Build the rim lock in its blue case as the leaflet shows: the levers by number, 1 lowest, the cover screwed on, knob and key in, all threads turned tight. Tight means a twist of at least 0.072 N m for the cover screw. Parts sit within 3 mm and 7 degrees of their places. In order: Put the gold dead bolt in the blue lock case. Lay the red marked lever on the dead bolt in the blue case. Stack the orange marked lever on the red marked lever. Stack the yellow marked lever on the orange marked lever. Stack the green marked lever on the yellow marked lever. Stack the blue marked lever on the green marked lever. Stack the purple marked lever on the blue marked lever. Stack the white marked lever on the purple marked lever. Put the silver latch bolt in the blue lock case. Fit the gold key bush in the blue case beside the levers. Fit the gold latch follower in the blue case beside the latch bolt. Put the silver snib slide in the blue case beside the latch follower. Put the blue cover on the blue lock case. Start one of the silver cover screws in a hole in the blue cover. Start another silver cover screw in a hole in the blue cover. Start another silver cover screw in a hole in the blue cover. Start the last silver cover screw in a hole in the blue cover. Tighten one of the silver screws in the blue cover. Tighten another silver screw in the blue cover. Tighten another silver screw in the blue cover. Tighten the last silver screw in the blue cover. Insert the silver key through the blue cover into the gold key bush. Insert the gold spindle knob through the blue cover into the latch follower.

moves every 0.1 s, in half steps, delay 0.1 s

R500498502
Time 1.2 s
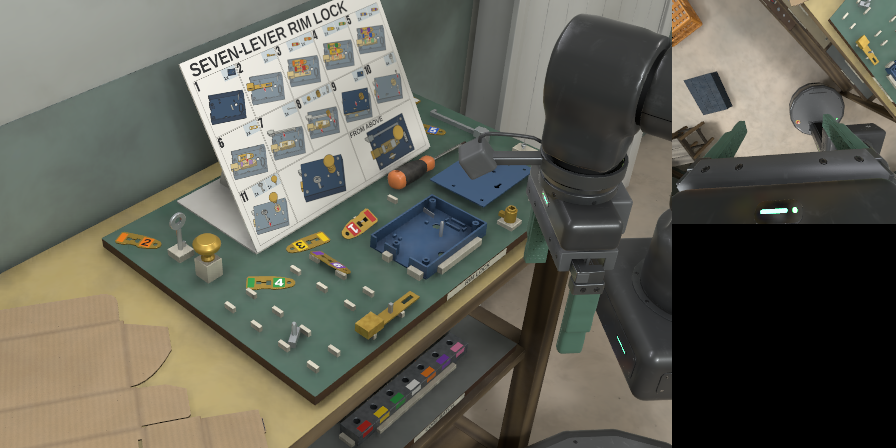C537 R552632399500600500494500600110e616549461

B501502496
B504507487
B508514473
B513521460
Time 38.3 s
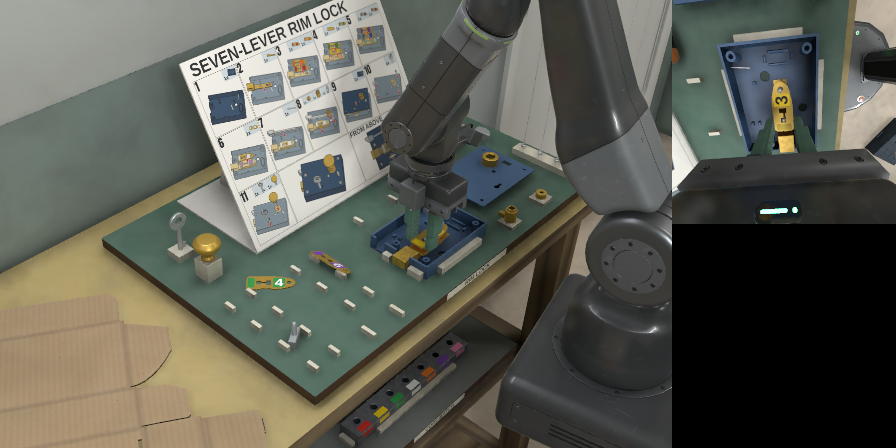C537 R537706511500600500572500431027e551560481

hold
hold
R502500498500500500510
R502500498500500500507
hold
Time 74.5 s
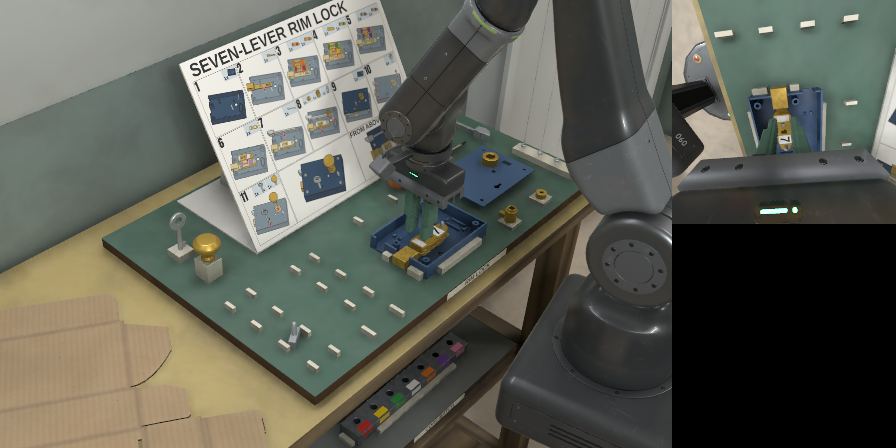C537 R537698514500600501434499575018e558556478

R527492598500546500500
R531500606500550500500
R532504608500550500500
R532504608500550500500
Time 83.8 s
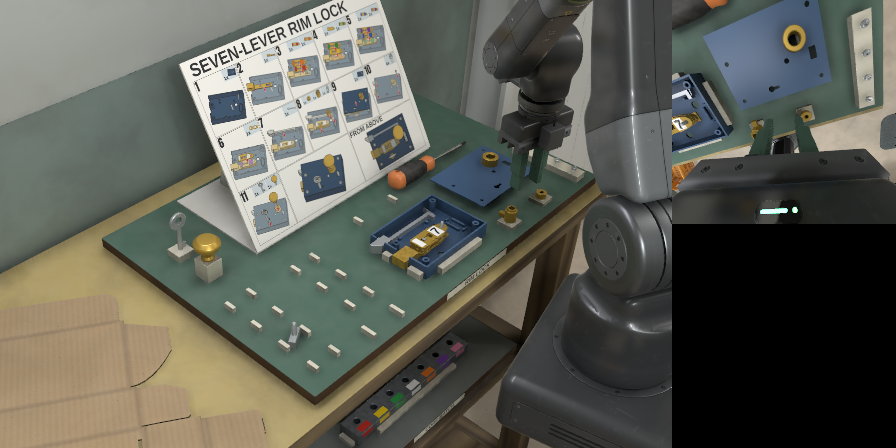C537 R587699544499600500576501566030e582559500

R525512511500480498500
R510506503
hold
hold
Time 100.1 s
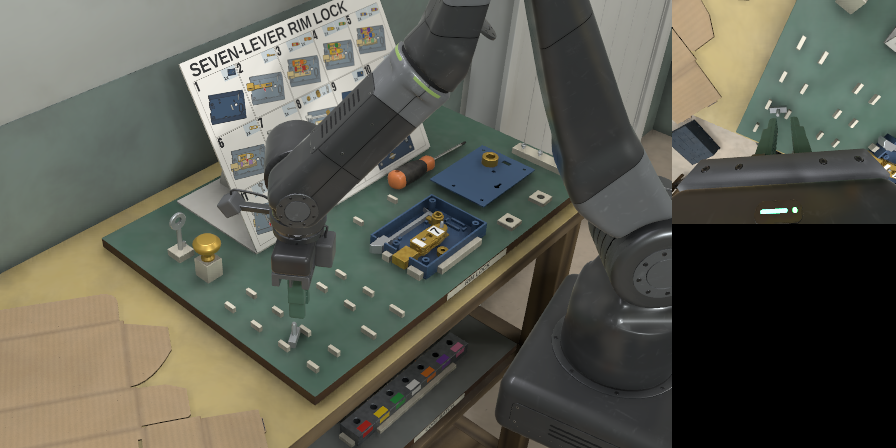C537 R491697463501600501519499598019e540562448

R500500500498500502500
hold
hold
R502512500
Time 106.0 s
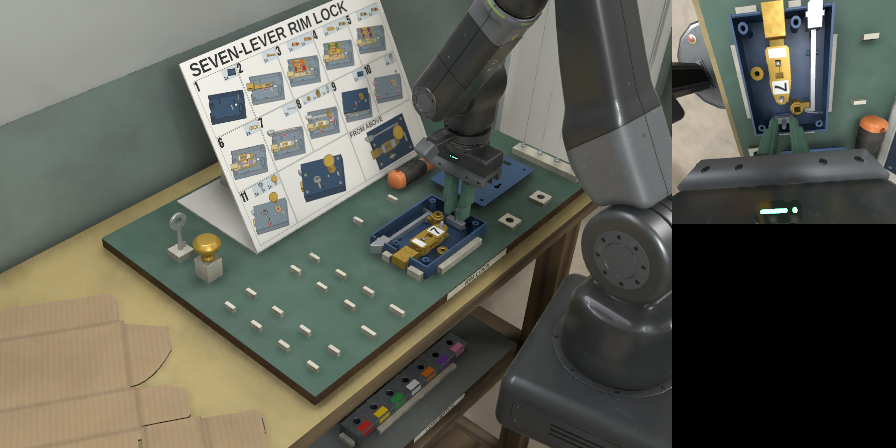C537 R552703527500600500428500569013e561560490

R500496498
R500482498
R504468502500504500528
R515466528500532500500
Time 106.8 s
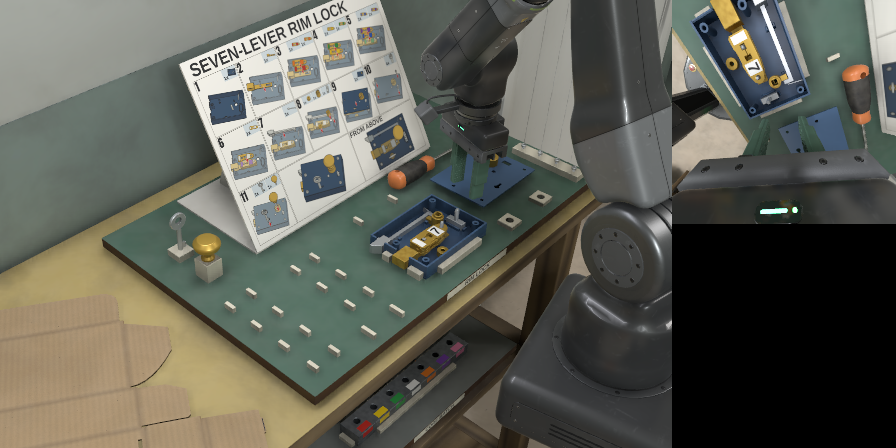C537 R560696542500600499480501598041e569559494

R543500587502600498500
R541502587502598498500
R539506581502592500500
R531510562502572500500
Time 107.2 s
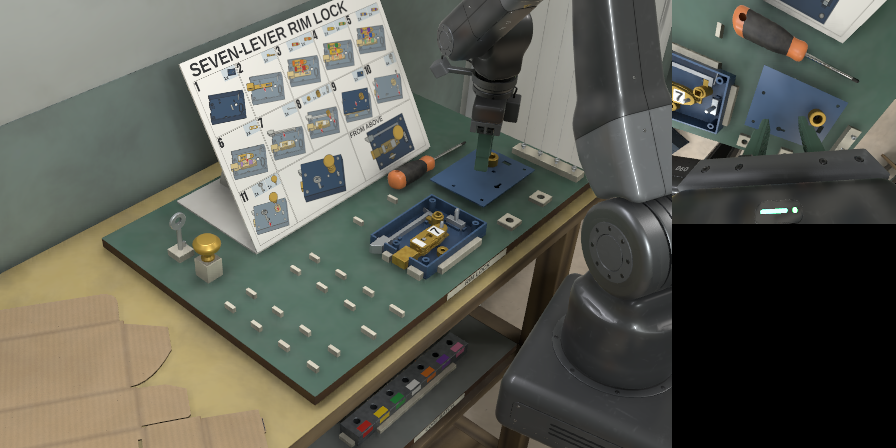C537 R568696559500600500543500590041e573564506

R520512540500548500500
R510508519500524500500
hold
hold
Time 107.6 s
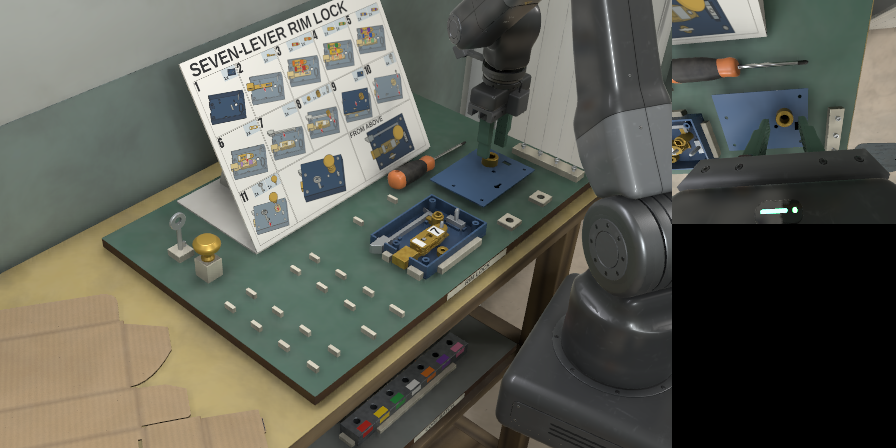C537 R572698567500600499569501573041e574567510

hold
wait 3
R498498496
hold
hold
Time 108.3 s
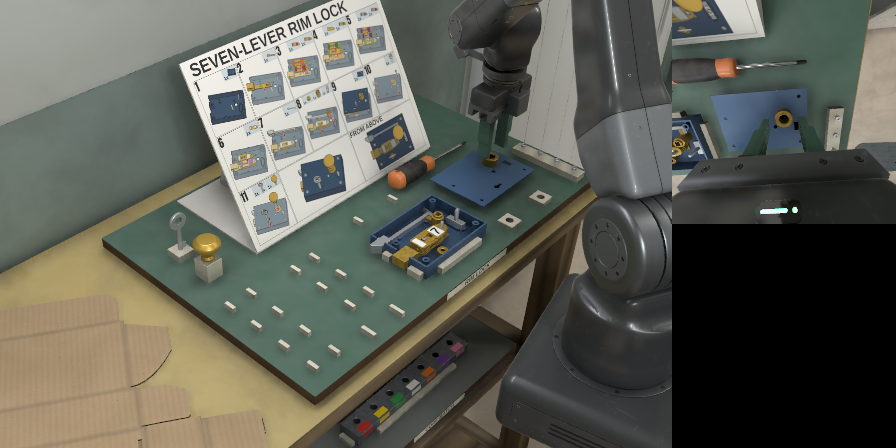C537 R571698567500600500568500573041e574566510

hold
R500514498500502500500
R500526498
R500528500502502498500
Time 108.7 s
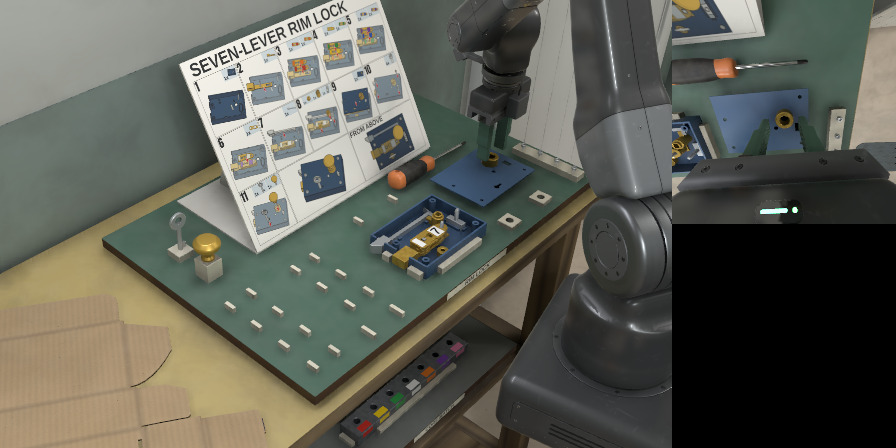C537 R571702567500600500569500572041e573568512

R500520498
R500510496
hold
hold
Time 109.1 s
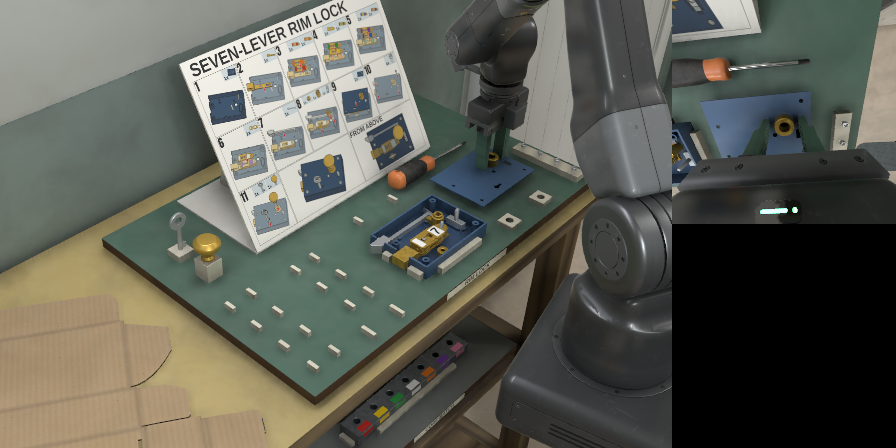C537 R572704567501600500570499572041e573569514

R500498498500500500460
hold
hold
hold
hold
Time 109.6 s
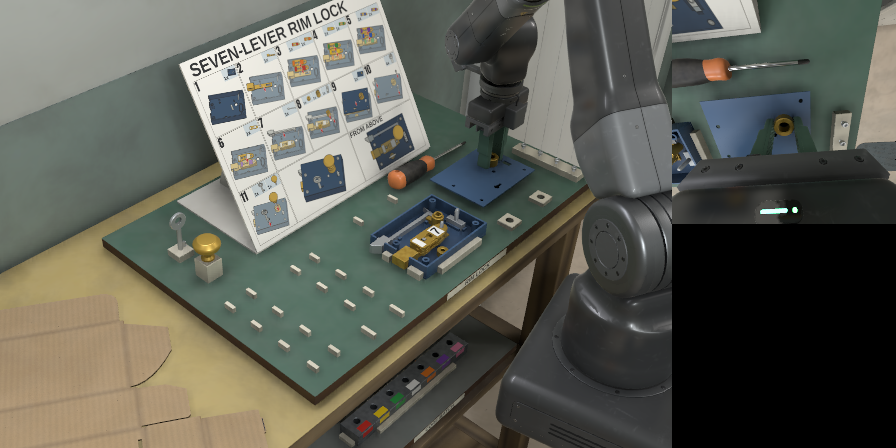C537 R571704567501600500570499572027e573569514

hold
R500494498
R500486498
R495474489
R487464476
R473462457
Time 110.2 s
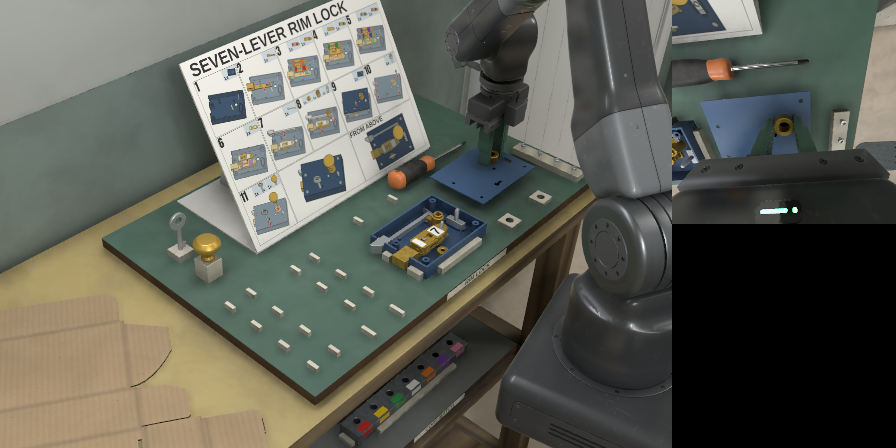C537 R571701566501600500570499572027e573566510

R459468435
R450476420
R449484414
R447488414498500502500
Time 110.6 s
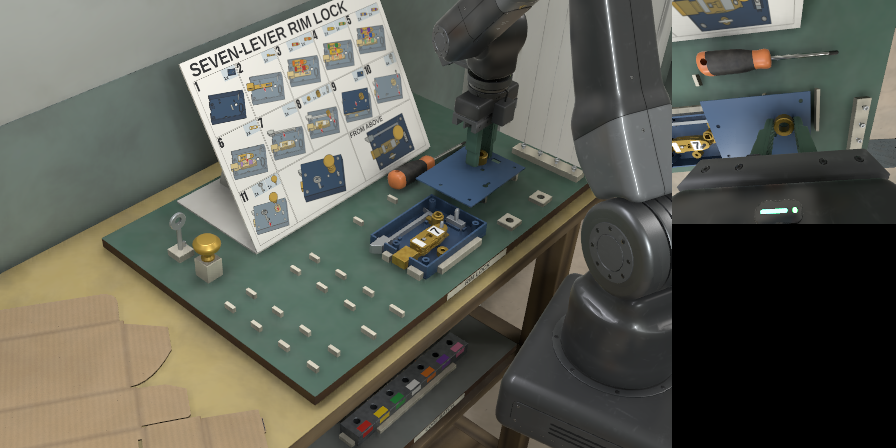C537 R561695552501600501570499572027e569560497

R447488414
R449492418
R452498422
R461506437
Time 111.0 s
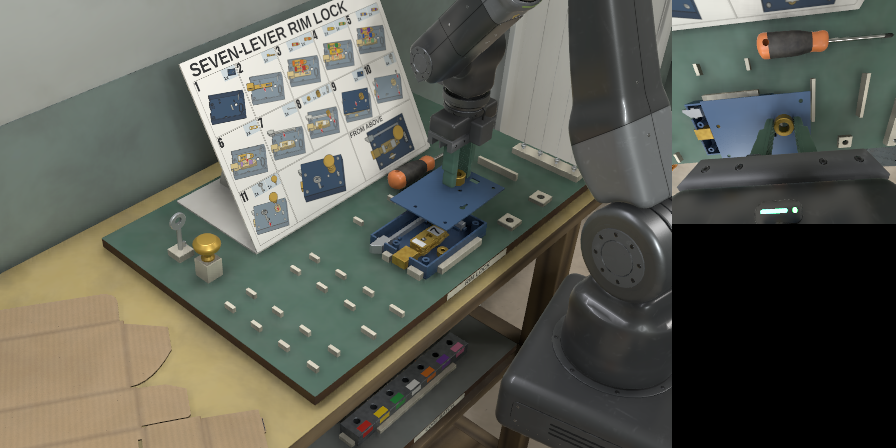C537 R550694534501600501570499572027e565557486

R474514459
R488516479
hold
hold
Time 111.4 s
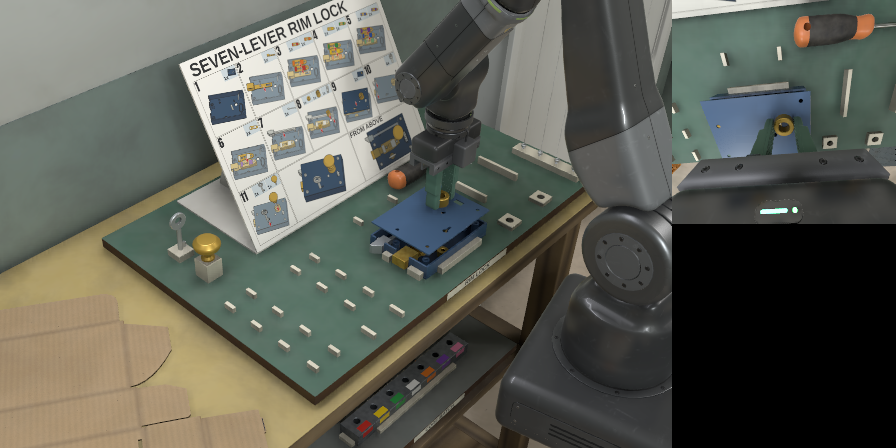C537 R545697526501600500570500572027e562557485

hold
hold
R500504498
R500508498498498500500
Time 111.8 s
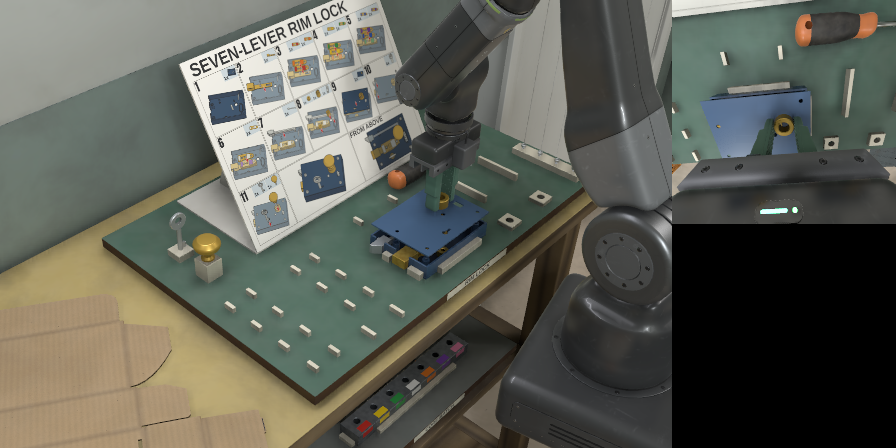C537 R545698526500600500569500572027e562558485

R500510498
R500512498
R500514498
R500512498
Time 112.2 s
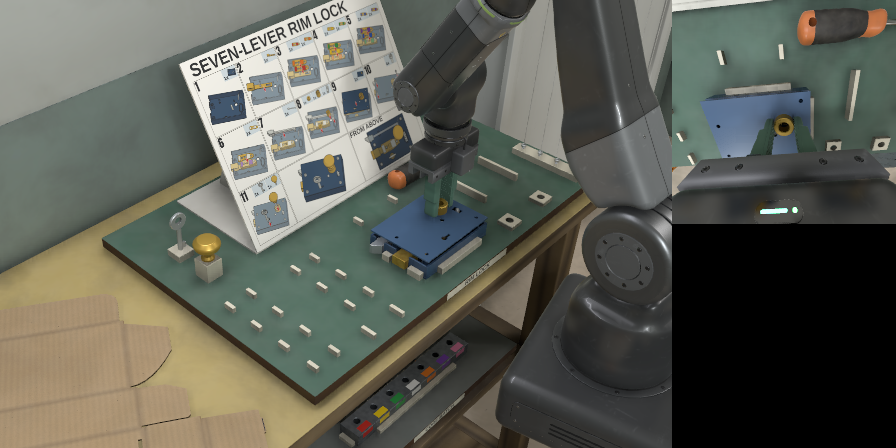C537 R545701526501600499569500572027e559559488

R500506498
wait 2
R502500498500502500510
R502500498500502500508
hold
R500500498
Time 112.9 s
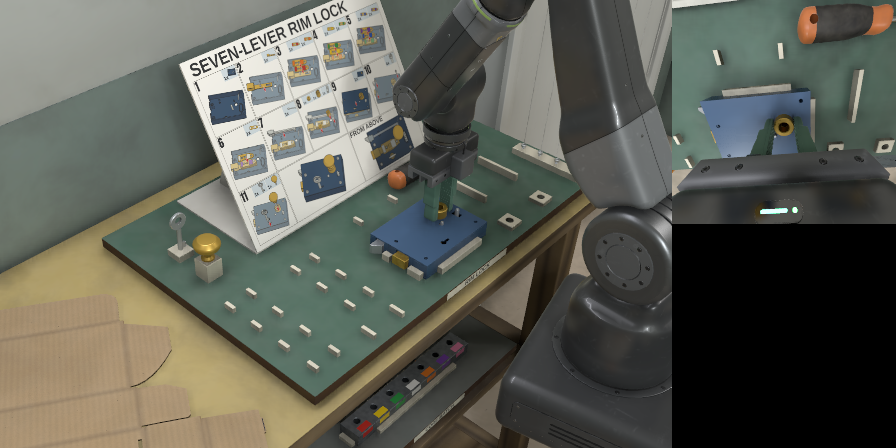C537 R545702526501600499569500572027e558560489

hold
hold
R500488498
R502470498
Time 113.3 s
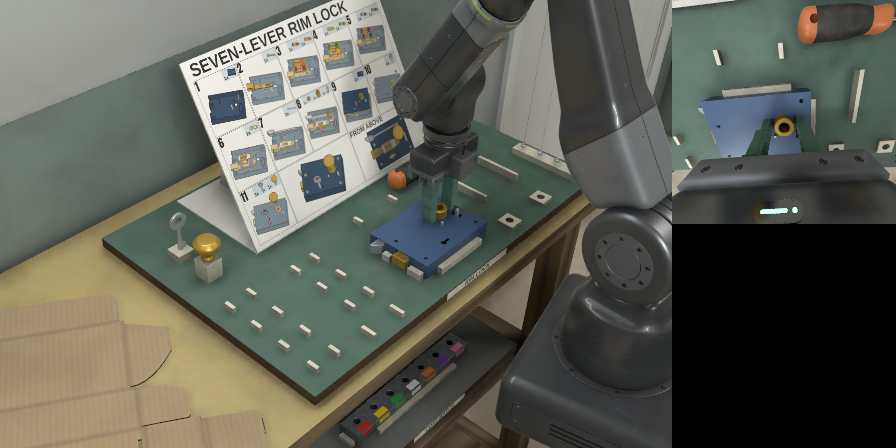C537 R545701526501600499569500572035e559560488

R517462510500488500482
R547468527500470500500
R572480542500456500500
R587492550500446500500
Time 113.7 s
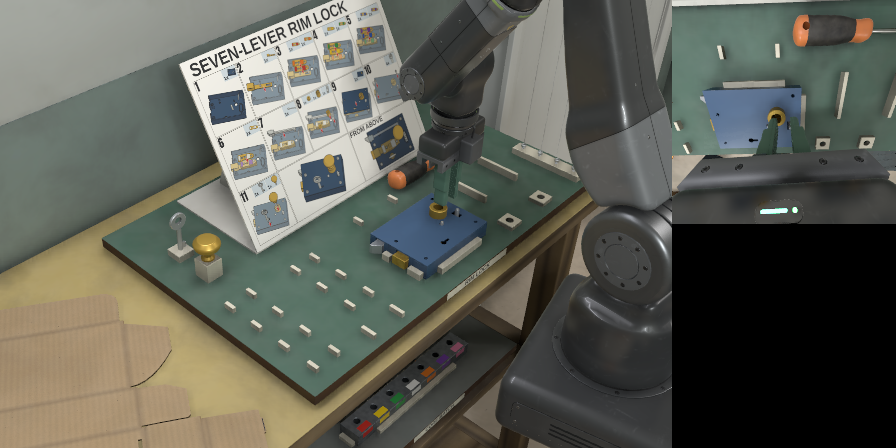C537 R551695530501600499558500581017e567556487

R595500555500440500500
R596502557500438500500
R596502557500438500500
R596504557502438500500
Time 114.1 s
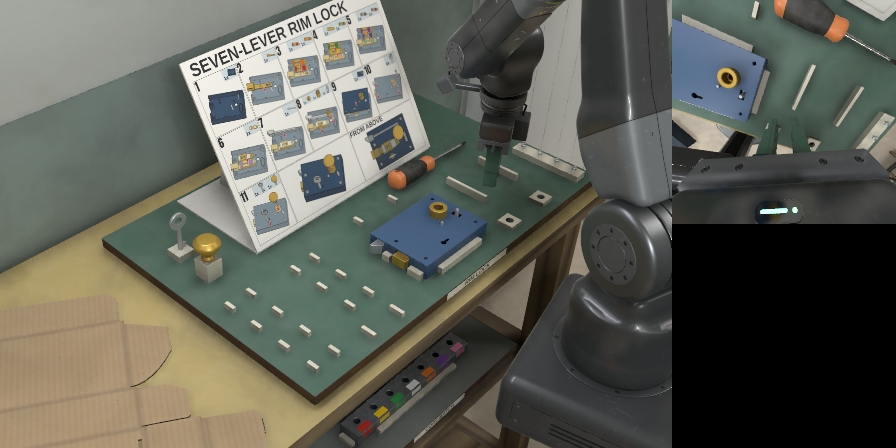C537 R574695544500600499512501599017e577558495

R596504557502440498500
R596504557502440498500
R595504555500440498500
R591508552500442498500
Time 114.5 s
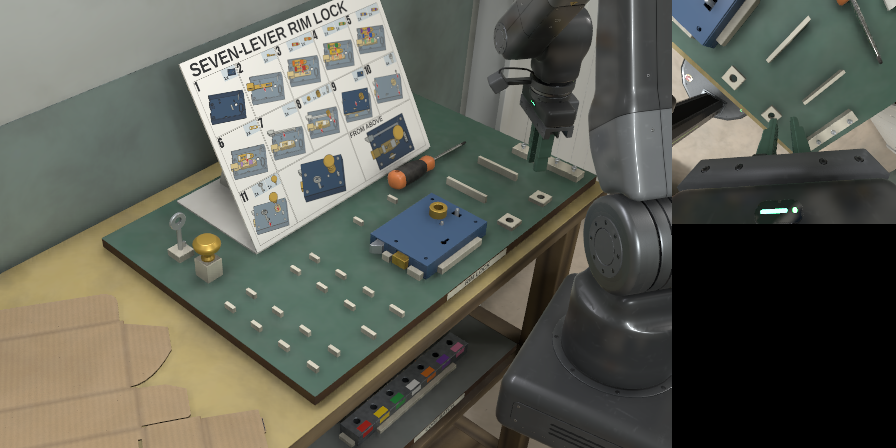C537 R592696554500600500472500596017e587561504

R574510542500452500500
R551514530502466500500
R529512515502482498500
R511506505
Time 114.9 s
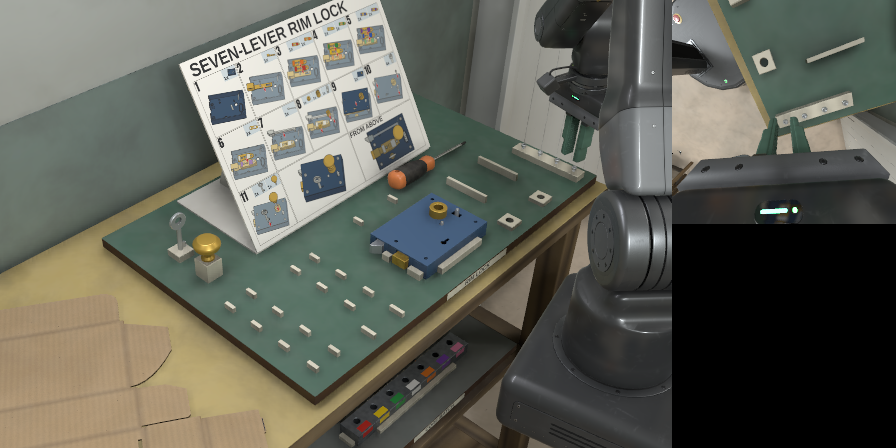C537 R607699563500600500443500582017e593564511

R502502500500498498500
hold
hold
R498512500
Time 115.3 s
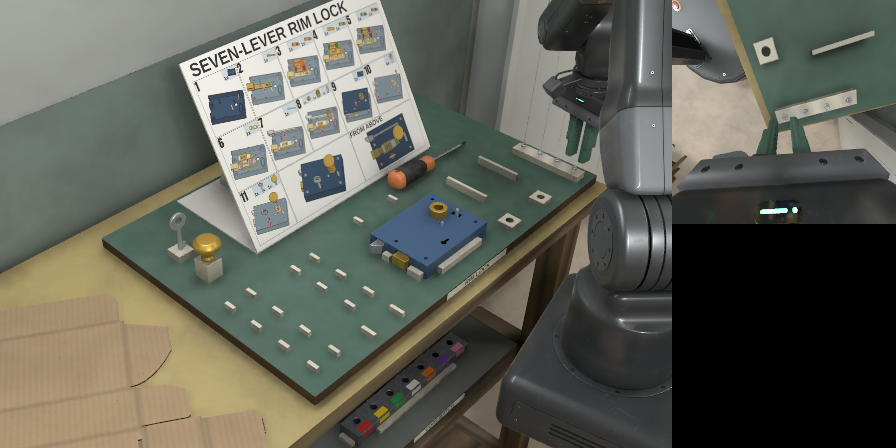C537 R607699563501600500443501582017e593565511

R498526500
R500528500
R500522498502500502483
hold
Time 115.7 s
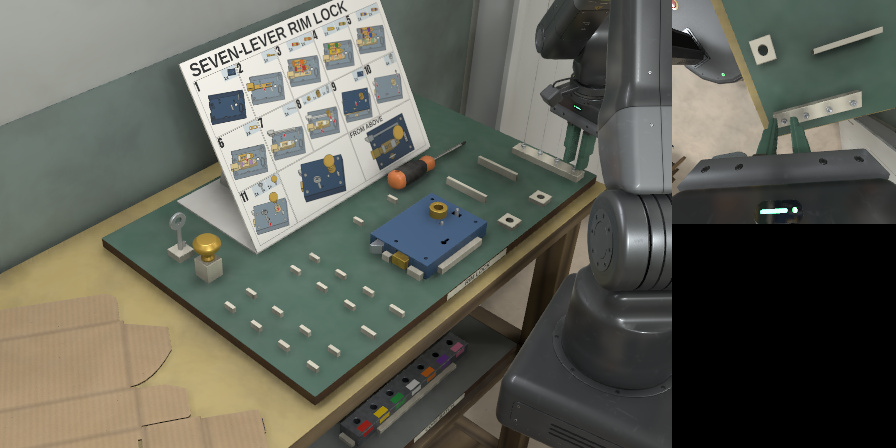C537 R607704564501600500443501582017e593568516

R500502498500500500500
hold
hold
hold
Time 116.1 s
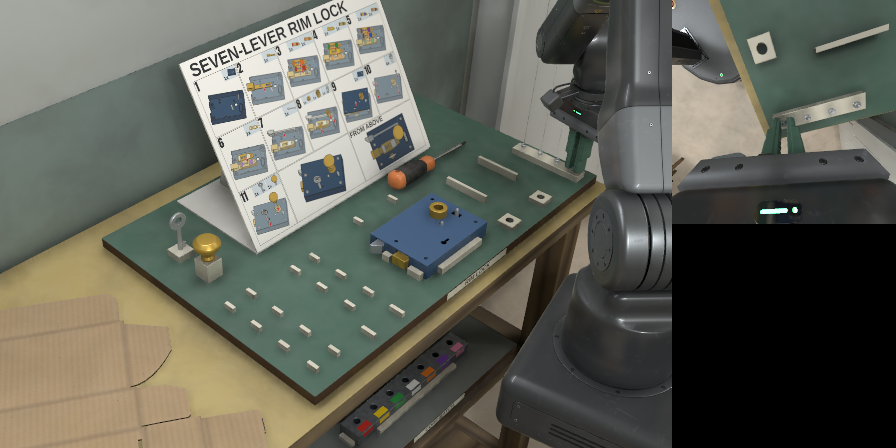C537 R607705564500600500442500582008e593568516

R498496498
R498478498
R494458495500498500500
R476446481500484500500
R452446464500468500500
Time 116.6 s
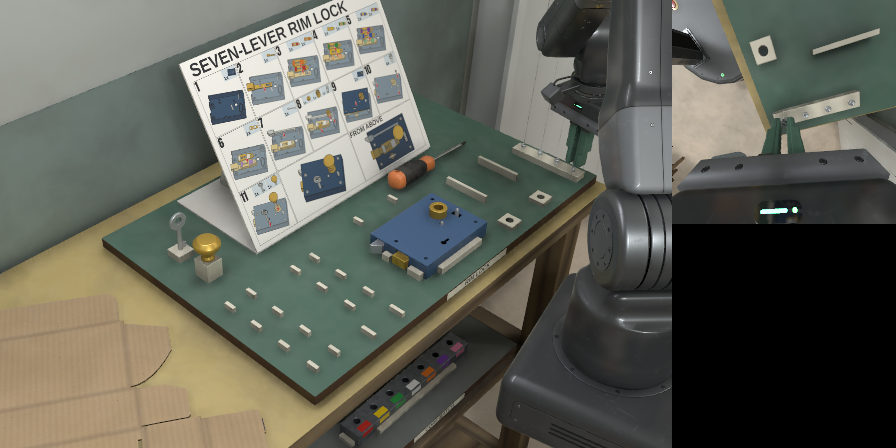C537 R605697562500600500439500579008e592564509

R427462448500454500500
R412482438500446500500
R407496435500442500500
R407500433500440502500
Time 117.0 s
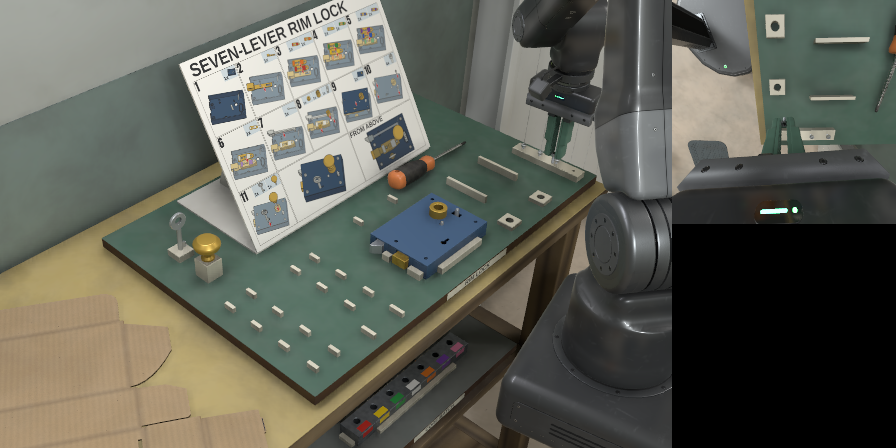C537 R587692550501600501413501550008e583557497

R407500433500438502500
R407498433500438502500
R407500433498440500500
R405500433500440500500
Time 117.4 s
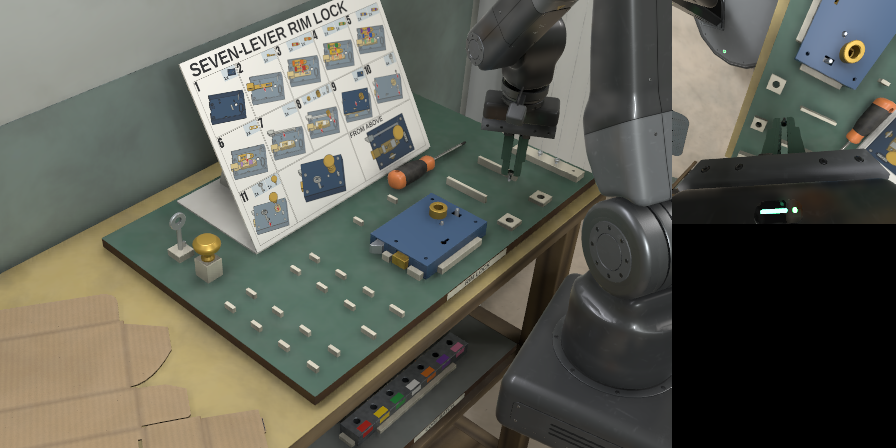C537 R570692538501600501401501512008e574555488

R405500433500440502500
R407500433498440502500
R407500433498440502500
R405500435500440502500
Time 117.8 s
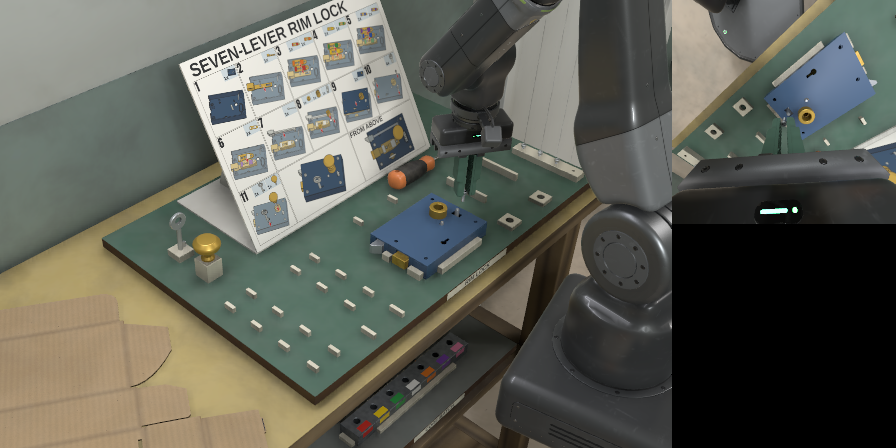C537 R547692522501600501408501462008e566554479

R408504438500442502500
R418510443498446502500
R438520459498462502500
R462524476500478502500
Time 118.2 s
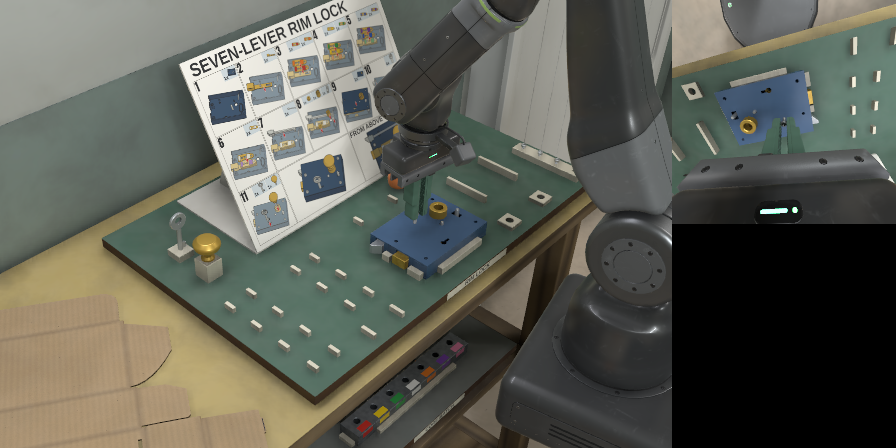C537 R531694511501600501427501432008e557556474

R483516490500490500500
R496506496500496500500
hold
R502498500
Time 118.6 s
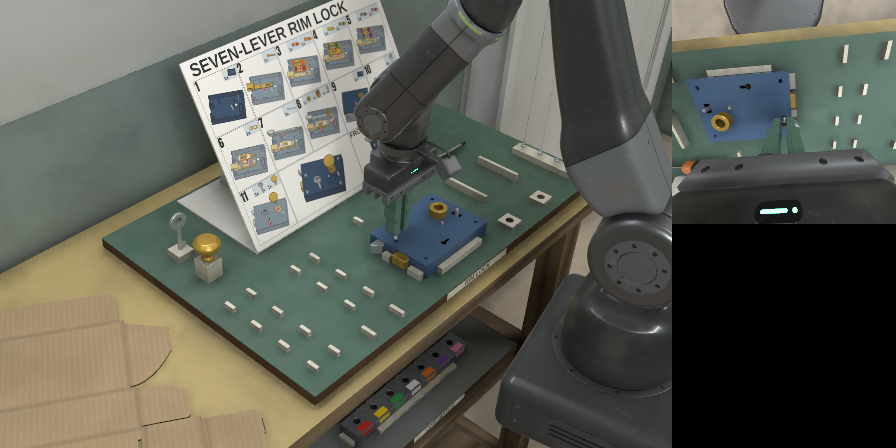C537 R527697509501600501432501427008e554557474

hold
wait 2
R502500502
hold
hold
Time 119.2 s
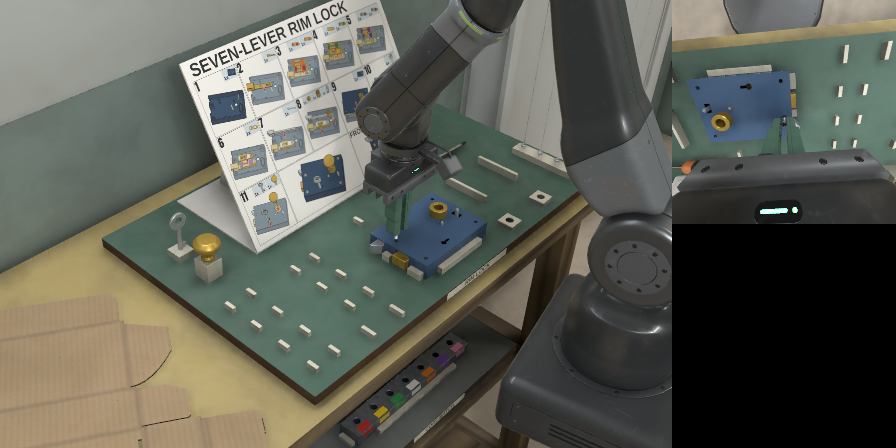C537 R527697510500600501432501427008e554557474

hold
R500502498502500496500
R500506498503500494500
R500510498
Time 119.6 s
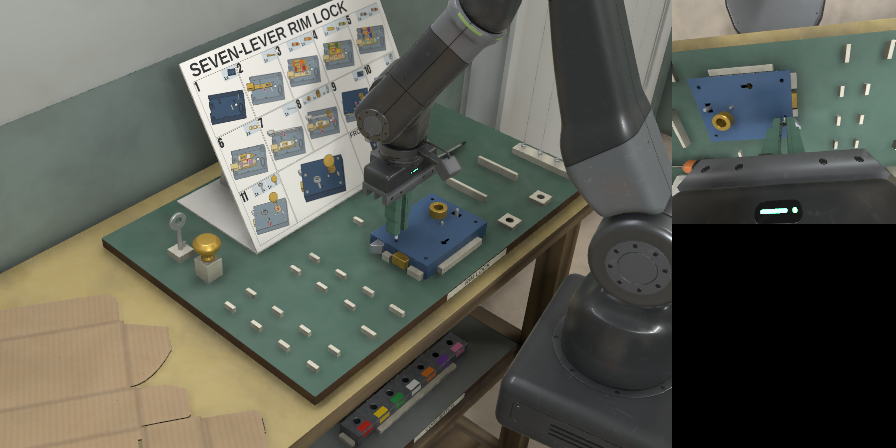C537 R527698509503600502432503427008e553558474

R500508498500500498500
R502504498
hold
hold
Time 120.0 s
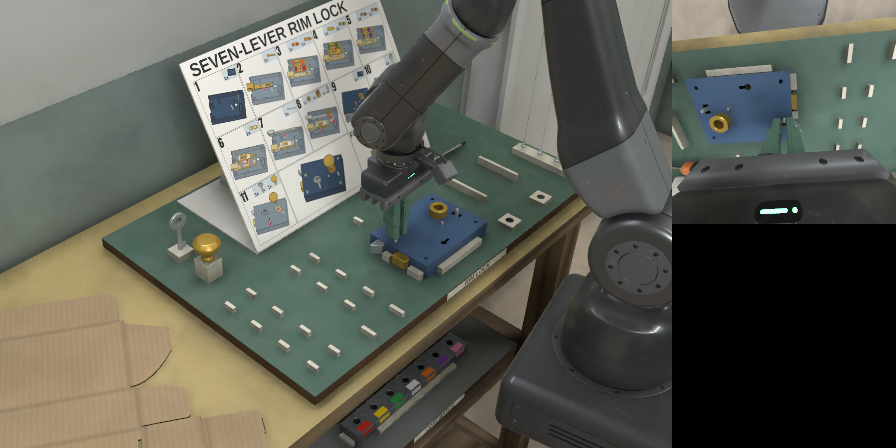C537 R527699509504600502432504427008e552558475

hold
R500504500
R500508500
R502510498
R502510498500508502500
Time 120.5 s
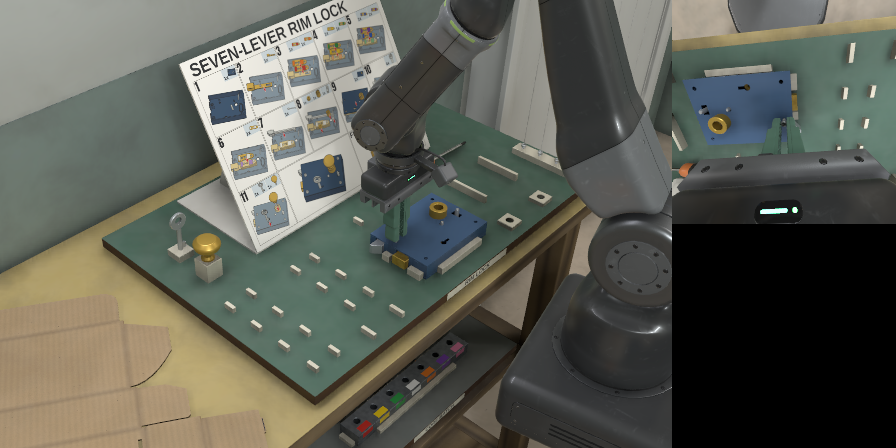C537 R527701509504600502431504428008e550559476

R500506498502550502500
R500502500502594504500
R500502500502614504500
R500502498502620504500
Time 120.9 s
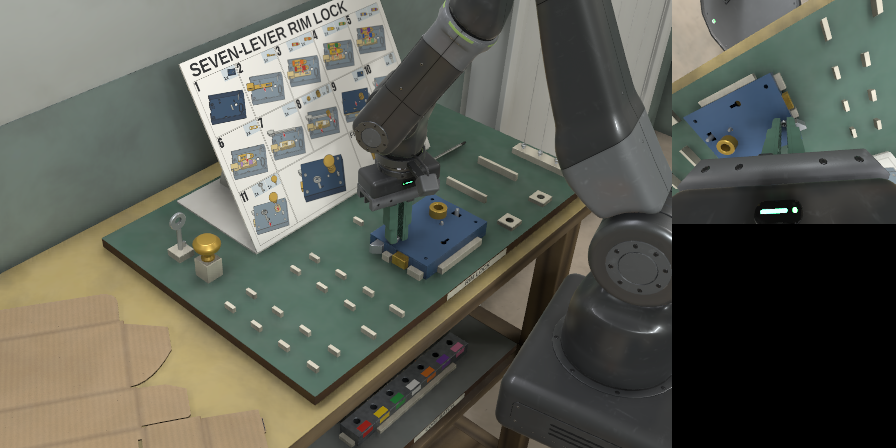C537 R527701509502600501401502488008e550559476

R500502498500620504500
R500502498500620504500
R500502498500620502500
R500502498500620500500
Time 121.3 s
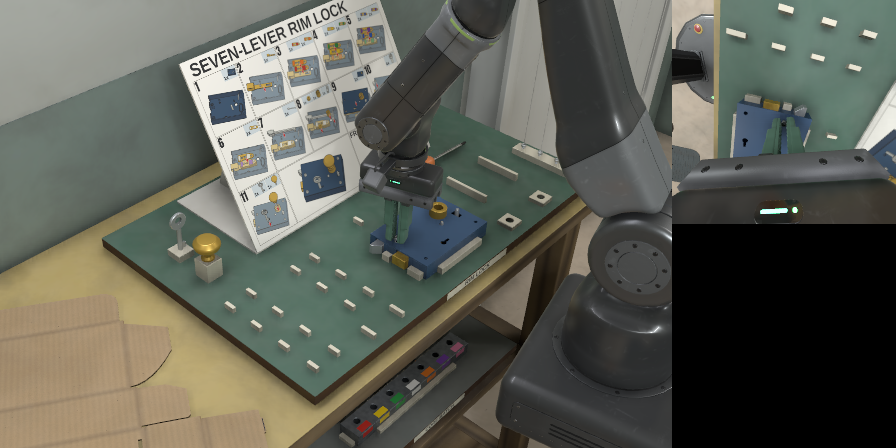C537 R528701509500600500421500561008e551559477

R500502498500620500500
R500502498500620500500
R498502500500620500500
R498502500500620500500
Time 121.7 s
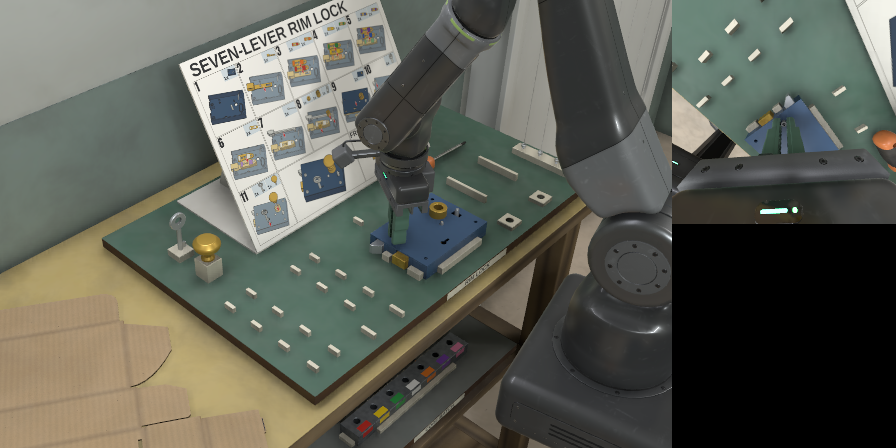C537 R528701509500600500499500600008e551559477

R498502500500620502500
R498502500500620502500
R498502500500620500500
R500502500500620500500
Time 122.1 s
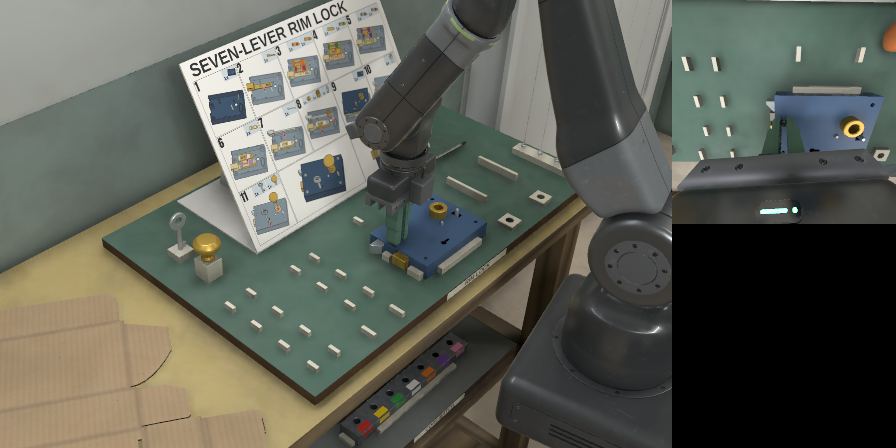C537 R528701509500600500584500554007e551559477

R500502500500620500500
R500502500500620500500
R500502500500620500500
R500502500500620500500
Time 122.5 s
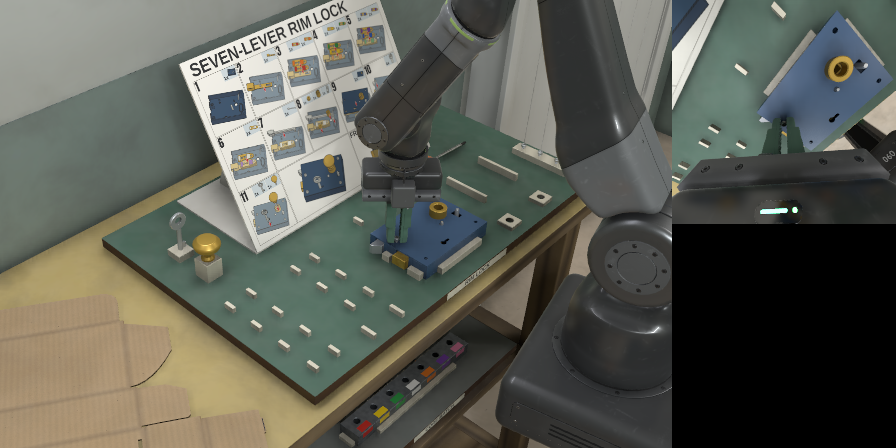C537 R527701509500600499595500468007e551559477

R500502500502620500500
R500502500502620500500
R500502500500620500500
R500502500500620500500
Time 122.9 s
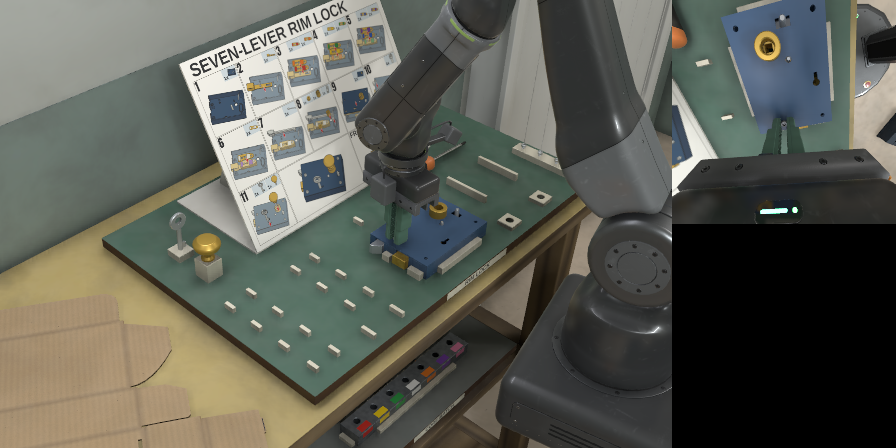C537 R527701509500600500534500406007e551559477

R500502500500620500500
R500502500500612500500
R500502500500572500500
hold
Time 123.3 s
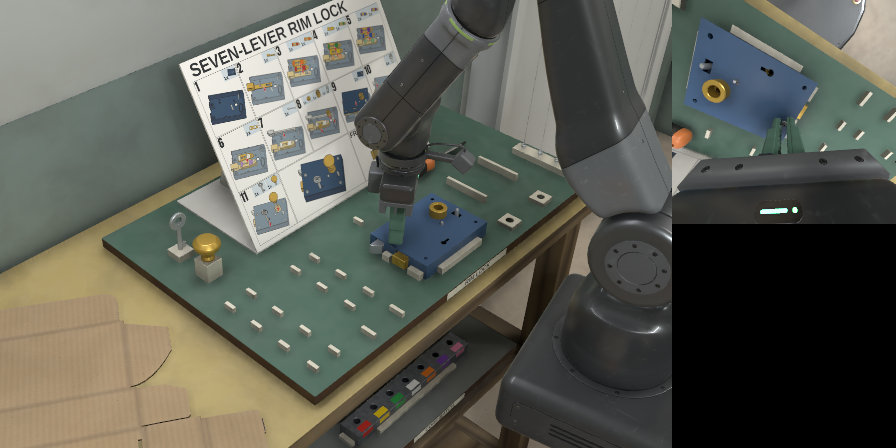C537 R527701509500600500470500404007e551559477

hold
hold
R500502500500500500510
R500502500500500500506
